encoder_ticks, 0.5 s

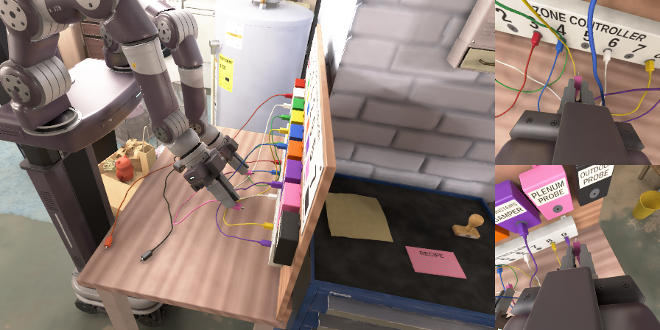R joints 3 21 38 107 14 -31 -6, 527 -246 254, 69 -17 -71, -23 -97 1, 13. L joints -28 45 47 82 35 -40 -6, 517 39 118, 71 4 -70, 4 -100 -1, 13. Torso joints 842. Base. Camera 607 -734 769, -8 77 -63, 98 17 8
2087,2286,2479,3260,2210,1698,1985,13,1730,2556,2581,2979,2443,1593,1982,13,842,0,0,2048

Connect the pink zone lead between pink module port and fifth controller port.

2134,2391,2416,3108,1892,1810,2135,0,1795,2712,2478,2808,2415,1704,1903,0,842,0,0,2048
